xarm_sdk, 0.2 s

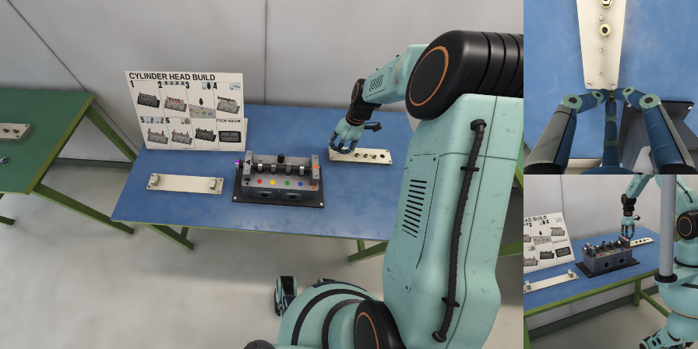R 541 -50 82, -1 0 -100, -89 46 1, 8, tips 0 -11 146, 11 7 146, -11 6 146. Base. Camera 38 214 736, 49 3 -87, 7 -100 0
arm.set_servo_cartesian([540.9, -50.0, 81.8, 179.7, -0.2, -117.1])
arm.set_gripper_position(48)
arm.move_thumb(0.0, -10.8, 146.3)
arm.move_index(11.2, 6.6, 146.4)
arm.move_middle(-10.5, 6.2, 146.2)
base.move(0.0, 0.0, 0.0)

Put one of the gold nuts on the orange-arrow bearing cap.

arm.set_servo_cartesian([506.6, -26.1, 117.7, 179.5, -0.3, -112.1])
arm.set_gripper_position(0)
arm.move_thumb(0.0, -1.9, 141.9)
arm.move_index(0.0, 0.0, 140.0)
arm.move_middle(0.3, 0.4, 140.2)
base.move(0.1, 0.0, 0.0)
